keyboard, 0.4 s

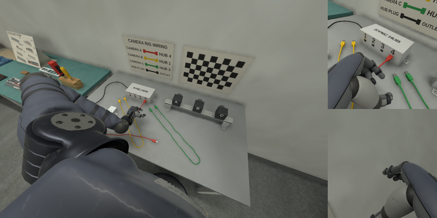R 525 239 111, 4 45 89, 91 -39 16, 96, tips 15 -12 123, 21 106 124, 4 106 125, -13 107 122, -28 104 102. L -144 607 427, 59 70 40, 55 2 -84, 19, tips 15 -23 124, 15 -70 125, 6 -44 74, -10 -41 66, -21 -39 59. Base. Head 34 53. Camera 694, 0 80 60, 100 0 0

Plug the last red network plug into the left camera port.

L> d8 r2 s42 e16
